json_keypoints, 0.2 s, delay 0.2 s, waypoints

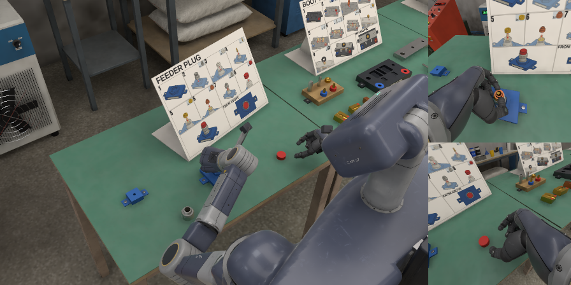R 460 -313 52, 54 46 -71, 65 -76 0, 27, tips 16 18 124, 15 76 125, 6 43 75, -10 40 66, -21 39 59. L 572 -73 50, 26 -45 -85, -86 -51 0, 9, tips 18 -29 106, 18 -62 108, 6 -44 68, -10 -41 61, -22 -40 56. Base. Camera -155 479 1051, 57 -42 -71, -59 -81 0
{"right": {"points": [395.5, -368.2, 137.0, 445.2, -295.4, 52.3, 475.6, -331.1, 52.5], "thumb": [15.5, 17.7, 124.3], "index": [15.3, 75.8, 125.2], "middle": [6.2, 43.4, 74.7], "ring": [-9.9, 40.4, 66.2], "little": [-20.7, 39.1, 59.3]}, "left": {"points": [541.1, -18.6, 152.2, 559.8, -79.8, 49.7, 584.6, -65.3, 49.6], "thumb": [17.9, -29.4, 106.2], "index": [18.1, -62.1, 108.4], "middle": [6.5, -44.0, 68.4], "ring": [-10.3, -40.9, 61.4], "little": [-21.9, -40.2, 55.7]}, "base": [0.0, 0.0, 0.000]}

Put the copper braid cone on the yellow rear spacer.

{"right": {"points": [395.7, -367.9, 137.1, 445.5, -295.3, 52.3, 475.6, -330.6, 52.5], "thumb": [15.4, 17.6, 124.4], "index": [15.2, 76.0, 125.2], "middle": [6.1, 43.5, 75.1], "ring": [-10.1, 40.3, 65.5], "little": [-20.2, 39.1, 59.7]}, "left": {"points": [541.0, -19.4, 151.4, 555.6, -81.9, 48.2, 588.7, -62.4, 48.2], "thumb": [17.2, -23.0, 106.5], "index": [17.1, -69.9, 108.3], "middle": [6.5, -43.3, 71.9], "ring": [-10.3, -40.9, 63.4], "little": [-21.9, -40.2, 56.7]}, "base": [0.1, 0.1, 0.000]}
